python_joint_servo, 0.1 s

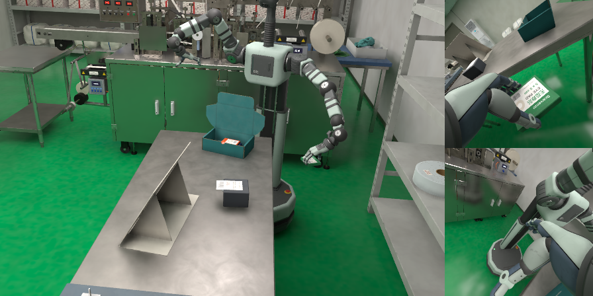R joints 149 8 -47 97 -42 -95 -140, 297 -423 1158, -24 -21 -95, -75 66 5, 81, tips 13 -31 89, 18 110 89, 3 111 91, -10 111 88. L joints 75 54 55 35 12 -66 -107, 498 460 837, -13 -21 -97, -68 73 -7, 70, tips 13 5 105, 18 -79 107, 3 -77 106, -10 -76 103. Torso joints 787. Base. Camera 2399 909 1814, -80 -41 -44, -47 88 3
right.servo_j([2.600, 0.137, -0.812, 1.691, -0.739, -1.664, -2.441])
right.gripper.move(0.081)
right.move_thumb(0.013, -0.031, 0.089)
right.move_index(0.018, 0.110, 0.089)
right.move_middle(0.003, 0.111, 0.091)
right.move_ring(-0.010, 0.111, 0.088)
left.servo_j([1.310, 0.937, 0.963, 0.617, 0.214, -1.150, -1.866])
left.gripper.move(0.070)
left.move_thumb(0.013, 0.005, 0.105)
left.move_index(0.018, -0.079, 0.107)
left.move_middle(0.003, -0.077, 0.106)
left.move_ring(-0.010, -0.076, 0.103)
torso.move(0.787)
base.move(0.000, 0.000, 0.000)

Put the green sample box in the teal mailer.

right.servo_j([2.604, 0.130, -0.815, 1.699, -0.742, -1.661, -2.441])
right.move_thumb(0.013, -0.032, 0.088)
right.move_index(0.018, 0.111, 0.089)
left.servo_j([1.308, 0.940, 0.964, 0.617, 0.212, -1.152, -1.867])
left.gripper.move(0.055)
left.move_thumb(0.011, -0.010, 0.106)
left.move_index(0.018, -0.078, 0.108)
left.move_middle(0.004, -0.068, 0.105)
left.move_ring(-0.010, -0.071, 0.103)
base.move(0.037, -0.040, 0.037)
